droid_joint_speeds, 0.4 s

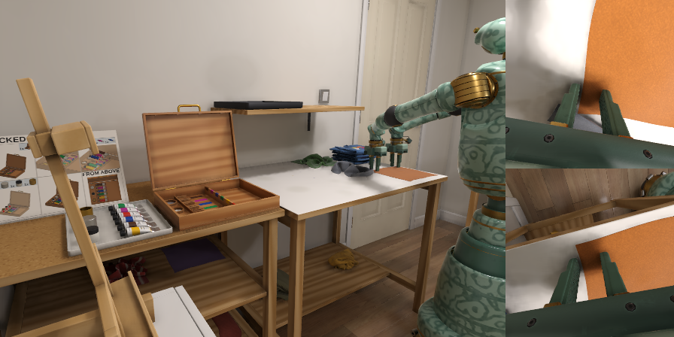R joints 86 10 -112 50 121 -79 -29, 574 -119 13, -5 0 -100, -100 -2 5, 29. L joints 78 0 -93 40 109 -90 -21, 572 56 13, -5 1 -100, -100 -2 5, 28. Torso joints 333. Base. Camera -529 1419 397, 85 -47 -23, -49 -87 0

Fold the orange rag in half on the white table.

[0.04, 0.07, -0.05, 0.19, -0.15, 0.14, 0.10, 0.74, 0.01, 0.12, -0.05, 0.28, -0.11, 0.11, 0.14, 0.72, 0.000, 0.000, 0.000, 0.000]
